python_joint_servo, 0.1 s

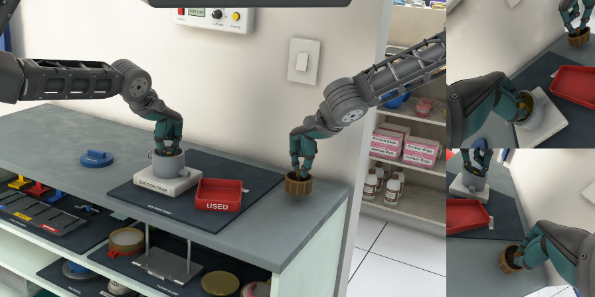R joints -40 63 -37 127 -36 -46 88, 188 -258 939, 1 0 -100, 100 9 1, 2, tips 15 35 124, 16 58 125, 6 45 63, -10 43 56. L joints 17 37 -69 109 18 -44 16, 334 17 951, 2 -1 -100, -57 82 -2, 4, tips 15 -33 124, 16 -61 126, 7 -45 63, -10 -43 55. Torso joints 614. Base. Camera -750 298 1422, 86 -33 -38, -34 -94 4
right.servo_j([-0.706, 1.100, -0.650, 2.212, -0.627, -0.803, 1.528])
right.gripper.move(0.002)
right.move_thumb(0.015, 0.035, 0.124)
right.move_index(0.016, 0.058, 0.125)
right.move_middle(0.006, 0.045, 0.063)
right.move_ring(-0.010, 0.043, 0.056)
left.servo_j([0.290, 0.646, -1.204, 1.909, 0.314, -0.764, 0.277])
left.gripper.move(0.004)
left.move_thumb(0.015, -0.033, 0.124)
left.move_index(0.016, -0.061, 0.126)
left.move_middle(0.007, -0.045, 0.063)
left.move_ring(-0.010, -0.043, 0.055)
torso.move(0.614)
base.move(0.000, 0.000, 0.000)

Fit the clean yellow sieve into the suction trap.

right.gripper.move(0.000)
right.move_thumb(0.017, 0.047, 0.121)
right.move_index(0.018, 0.047, 0.122)
right.move_ring(-0.010, 0.042, 0.057)
left.servo_j([0.289, 0.645, -1.204, 1.908, 0.313, -0.763, 0.278])
left.gripper.move(0.008)
left.move_thumb(0.015, -0.031, 0.124)
left.move_index(0.016, -0.063, 0.125)
left.move_ring(-0.010, -0.042, 0.056)
